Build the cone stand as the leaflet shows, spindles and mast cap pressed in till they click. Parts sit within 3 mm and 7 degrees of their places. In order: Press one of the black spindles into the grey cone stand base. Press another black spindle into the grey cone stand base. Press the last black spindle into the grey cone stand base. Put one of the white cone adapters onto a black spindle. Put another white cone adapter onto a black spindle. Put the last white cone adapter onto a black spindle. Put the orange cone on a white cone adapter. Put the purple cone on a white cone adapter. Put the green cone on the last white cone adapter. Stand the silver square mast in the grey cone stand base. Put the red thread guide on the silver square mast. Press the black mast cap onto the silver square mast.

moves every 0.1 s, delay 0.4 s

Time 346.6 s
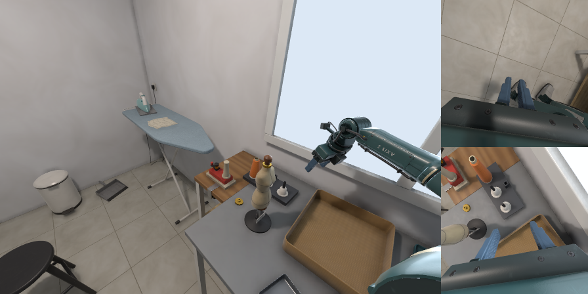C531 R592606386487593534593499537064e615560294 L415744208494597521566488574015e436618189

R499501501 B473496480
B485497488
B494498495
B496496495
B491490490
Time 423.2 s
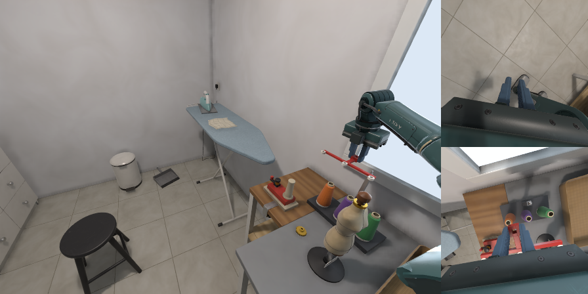C531 R624592381516599507542500409021e610551303 L415744208494597521566488574015e436618188

R508500495
R518501490500501501500
R527503485
R529507483499500501500
R521511487
R510512494
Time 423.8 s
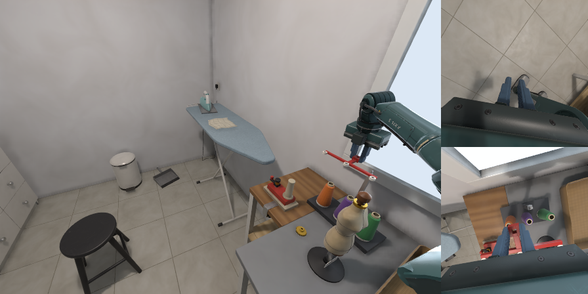C531 R627593381516598507543500410021e610551303 L415744208494597521566488574015e436618188

R504508498
hold
hold
hold
R500501500
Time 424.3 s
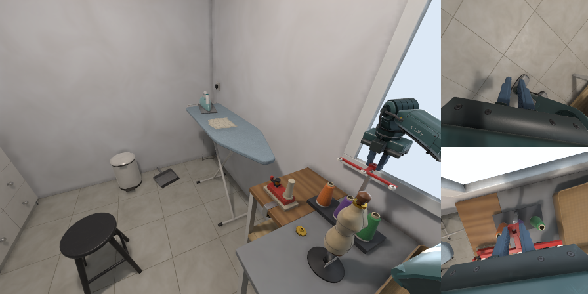C531 R638598375514599506542500409021e614551298 L415744208494597521566488574015e436618188

R500503500
R500504500499500501500
R500505500
R499505501
R500506500
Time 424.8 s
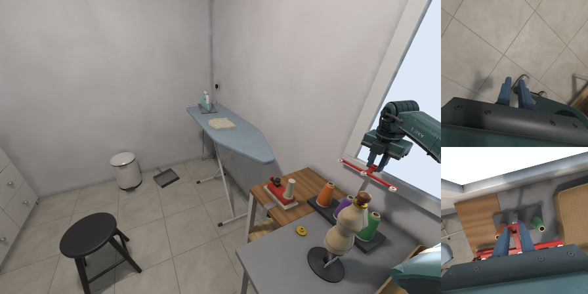C531 R638598375514599506542500409021e615551298 L415744208494597521566488574015e436618188

R500505500
R500505500
R500505500
R500506500
R500506500
